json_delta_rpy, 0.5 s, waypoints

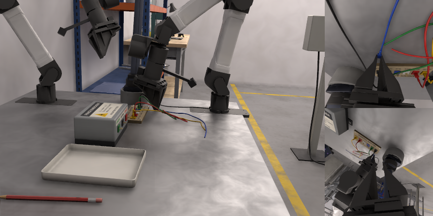R 53 -107 1034, 23 47 -85, -74 -48 -47, 19. L 100 89 873, -5 -23 -97, 96 -27 2, 9. Camera 1118 141 1168, -96 -3 -28, -5 100 4

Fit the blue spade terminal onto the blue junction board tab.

{"right": {"position": {"x": 0.1, "y": 0.0, "z": -0.1}}, "left": {"position": {"x": 1.2, "y": -1.0, "z": 43.8}, "rotation": {"roll": 0.8, "pitch": 3.2, "yaw": 4.7}, "grip": 0.00}}
